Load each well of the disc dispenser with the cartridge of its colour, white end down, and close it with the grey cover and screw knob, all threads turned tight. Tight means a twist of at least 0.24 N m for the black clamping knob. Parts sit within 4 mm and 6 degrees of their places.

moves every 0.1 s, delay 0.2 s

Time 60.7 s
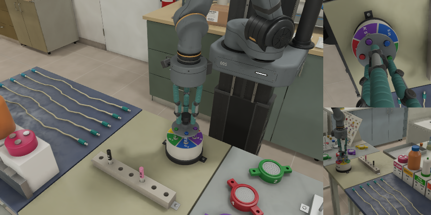C536 R518623408500600500495500400034e545498417

R500500500500504500500e505502501
R500500500500523500500
R500500500500544500500
R500500500500554500500
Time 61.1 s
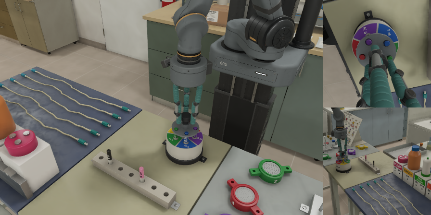C536 R518623408500600500488500401034e546499418

R500500500500555500500
R500500500500555500500
R500500500500555500500
R500500500500556499500
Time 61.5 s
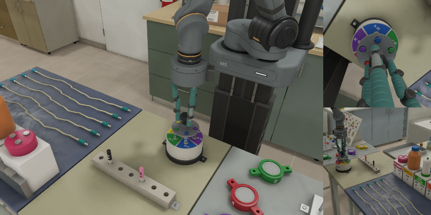C536 R518623408500600500427500431034e547499418

R500500500500555499500
R500500500501555500500
R500500500501555500500
R500501500500556499500
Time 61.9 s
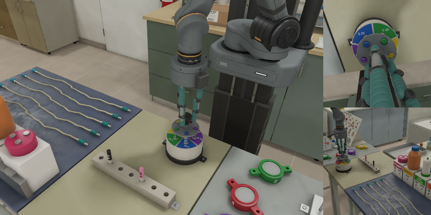C536 R518623408500600500400500508034e548499418

R500501500500555499500
R500501500500555499500e504502501
R500501500500555499500
R500501500500555499500
